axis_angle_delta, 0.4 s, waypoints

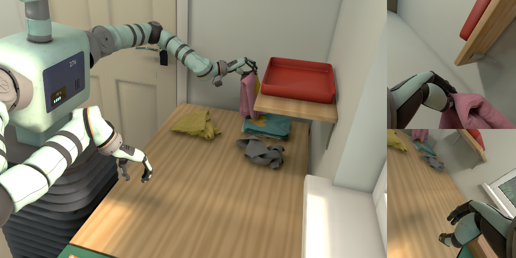R 380 -127 152, 0 0 -100, 94 35 0, 30, tips 13 18 104, 18 61 105, 3 61 105. L 597 507 246, 76 35 -55, -49 -23 -84, 0, tips 8 -38 102, 18 -44 105, 1 -48 106. Base. Camera 722 -738 723, -24 82 -52, 95 30 2

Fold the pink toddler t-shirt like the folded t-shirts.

right position: 0.0 0.0 0.0; thumb: 0.0 0.0 0.0; index: 0.0 -0.1 0.0; middle: 0.0 0.0 0.0
left position: 0.0 0.0 0.0; thumb: 0.8 -2.3 -1.2; index: -0.2 1.7 -0.9; middle: 0.2 1.1 -0.6
base: 0.0 0.0 0.0
